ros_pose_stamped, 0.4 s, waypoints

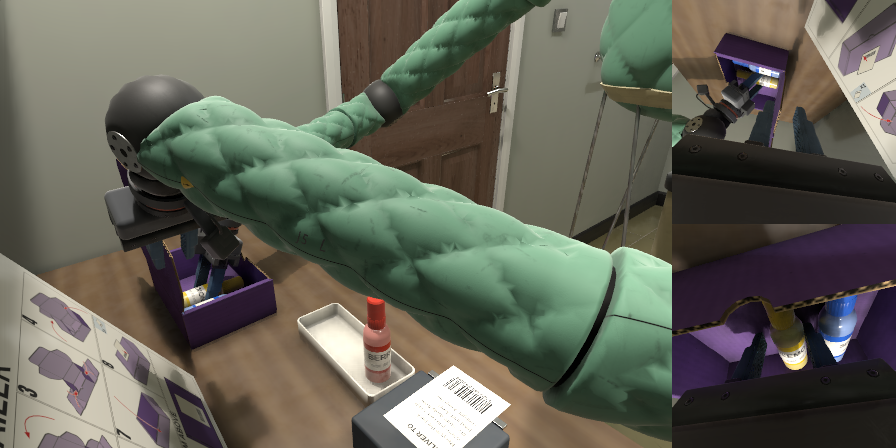R 814 -338 23, 39 11 -91, -25 97 1, 48. L 838 -134 211, 12 -56 -82, 97 25 -2, 26. Base. Camera 804 374 451, -31 -85 -42, -93 36 -6
right_pose: {position: {x: 0.8138, y: -0.3378, z: 0.0231}, orientation: {x: -0.120, y: 0.971, z: 0.029, w: 0.206}}
right_gripper: {position: 0.0478}
left_pose: {position: {x: 0.8381, y: -0.1344, z: 0.2110}, orientation: {x: 0.583, y: 0.755, z: -0.193, w: 0.229}}
left_gripper: {position: 0.0256}
base: {forward: 0.0000, left: 0.0000, turn_left: 0.000}

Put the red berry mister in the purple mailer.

right_pose: {position: {x: 0.7934, y: -0.3199, z: 0.0881}, orientation: {x: 0.028, y: 0.970, z: 0.082, w: 0.229}}
left_pose: {position: {x: 0.8383, y: -0.1351, z: 0.2109}, orientation: {x: 0.585, y: 0.754, z: -0.192, w: 0.231}}
base: {forward: 0.0001, left: -0.0002, turn_left: -0.001}
